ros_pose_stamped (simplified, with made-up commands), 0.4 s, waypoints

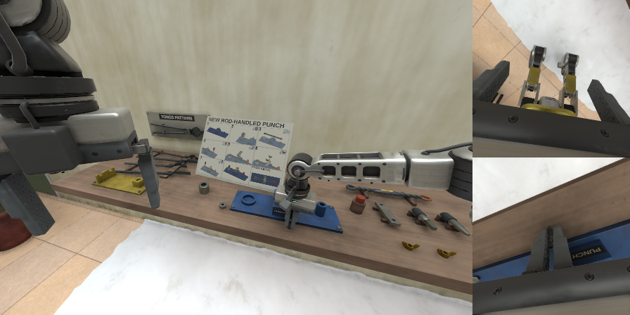R 418 -330 844, 0 0 -100, 71 71 0, 8. L 334 74 1109, 0 0 -100, 0 -100 0, 110. Base. Camera 126 -33 1254, 85 -32 -42, -35 -94 0
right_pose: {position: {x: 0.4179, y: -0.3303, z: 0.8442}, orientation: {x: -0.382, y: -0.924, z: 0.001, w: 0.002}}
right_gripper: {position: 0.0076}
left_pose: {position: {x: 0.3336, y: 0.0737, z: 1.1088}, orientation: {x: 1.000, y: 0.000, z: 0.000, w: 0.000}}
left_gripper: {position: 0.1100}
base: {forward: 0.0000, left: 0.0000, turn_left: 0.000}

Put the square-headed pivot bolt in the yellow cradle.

right_pose: {position: {x: 0.4178, y: -0.3273, z: 0.9030}, orientation: {x: -0.390, y: -0.921, z: 0.001, w: 0.002}}
right_gripper: {position: 0.0001}
left_pose: {position: {x: 0.3335, y: 0.0737, z: 1.1088}, orientation: {x: 1.000, y: 0.000, z: 0.000, w: 0.000}}
base: {forward: -0.0001, left: 0.0000, turn_left: 0.000}
